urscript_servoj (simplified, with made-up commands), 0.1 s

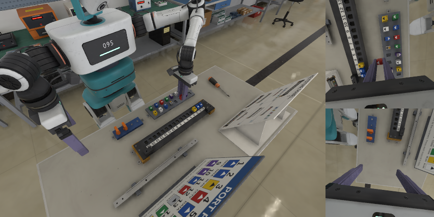R joints 120 67 -98 118 -70 102 -30, 365 -298 248, 0 0 -100, 99 -12 0, 128. L joints 111 50 -118 116 -82 74 145, 403 222 97, -1 0 -100, -99 12 1, 21. Torso joints 348. Base. Camera 750 -259 679, -47 45 -76, 70 71 -1
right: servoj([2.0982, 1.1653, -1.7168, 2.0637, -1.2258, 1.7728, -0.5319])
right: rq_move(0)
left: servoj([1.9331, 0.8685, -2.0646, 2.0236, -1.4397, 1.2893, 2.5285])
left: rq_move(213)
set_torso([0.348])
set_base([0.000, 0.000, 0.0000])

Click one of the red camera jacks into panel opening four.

left: servoj([1.8820, 0.7647, -2.0298, 1.8261, -1.4045, 1.2902, 2.4371])
left: rq_move(255)
set_base([0.000, 0.000, -0.0002])
